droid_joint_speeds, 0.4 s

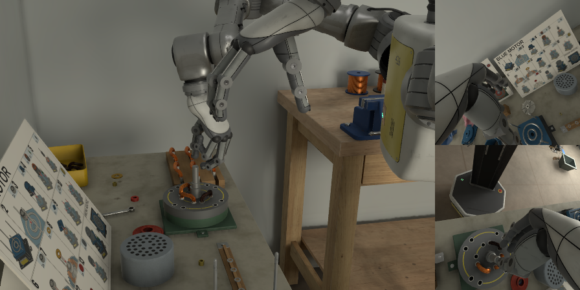R joints 99 39 -87 114 110 -66 -63, 517 5 149, 38 -15 -91, -80 44 -40, 17, tips 16 34 134, 26 67 135, 7 67 135, -11 44 71. L joints 99 113 -59 135 -83 93 -111, 367 351 375, 0 0 -100, -92 -39 0, 104, tips 9 10 133, 25 -112 135, 6 -113 135, -11 -113 131. Torso joints 694. Base. Camera 321 1020 566, 15 -92 -35, -99 -16 0

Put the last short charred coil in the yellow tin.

[-0.14, -0.16, -0.14, -0.04, -0.11, 0.09, -0.04, 0.83, 0.000, 0.000, 0.000, 0.000, 0.000, 0.000, 0.000, 0.000, 0.000, 0.000, 0.000, 0.000, 0.00, 0.00, 0.00, 0.01, 0.00, 0.00, 0.00, 0.00, 0.000, 0.000, 0.000, 0.000, 0.000, 0.000, 0.000, 0.000, 0.000, 0.000, 0.000, 0.000, 0.001, 0.000, 0.000, 0.000]
